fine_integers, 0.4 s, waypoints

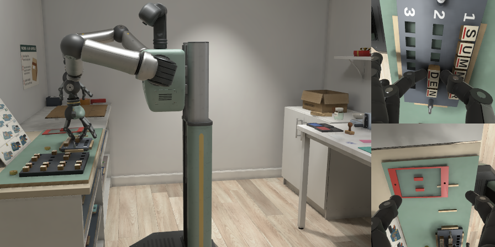R 512 -411 202, -1 -1 -100, -100 -1 1, 100, tips 0 -59 145, 23 101 130, 0 58 147, -23 102 129. L 449 -30 62, -5 1 -100, 100 0 -5, 19, tips 0 20 145, 23 -82 144, 0 -17 146, -23 -78 145. Base. Camera 216 1772 454, -15 -97 -19, -99 16 0
51168,-41102,20166,22278,-22038,-12,9986,0,-5938,14538,2303,10129,13043,0,5818,14664,-2303,10220,12931,44869,-3030,6215,-21851,-21945,442,1926,0,2003,14491,2303,-8152,14407,0,-1693,14647,-2303,-7848,14496,0,0,0

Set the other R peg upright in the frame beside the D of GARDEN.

51140,-41087,20191,22277,-22036,-2,10001,0,-5965,14530,2303,10325,12923,0,5859,14686,-2303,10228,12922,44979,476,9284,-19276,-24264,494,2417,0,2225,14486,2303,-9467,13618,0,-1998,14647,-2303,-9478,13508,5,-9,-5
